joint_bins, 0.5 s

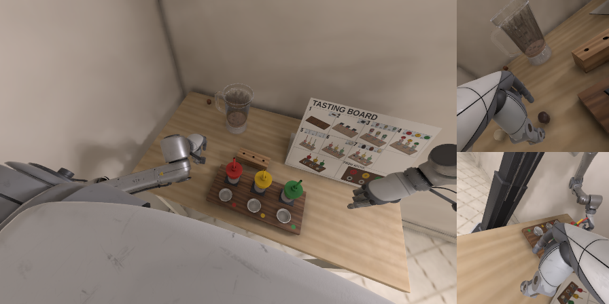R joints 71 79 -101 116 127 -49 -96, 425 -330 134, 0 0 -100, -50 87 0, 40, tips 12 12 134, 16 90 136, 7 47 80, -11 44 71. L joints -2 46 -41 126 -1 -70 61, 451 276 54, 0 0 -100, -100 -6 0, 37, tips 13 -14 134, 16 -86 136, 7 -47 80, -11 -43 71. Torso joints 923. Base. Head 21 58. Camera 118 24 726, 49 19 -85, 35 -94 0

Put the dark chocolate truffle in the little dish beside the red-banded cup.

128 128 128 128 128 128 128 99 128 128 128 128 128 128 128 128 128 128 128 128 125 122 126 112 121 142 128 69 128 126 128 128 130 128 127 128 128 128 128 128 128 128 128 128 128 128
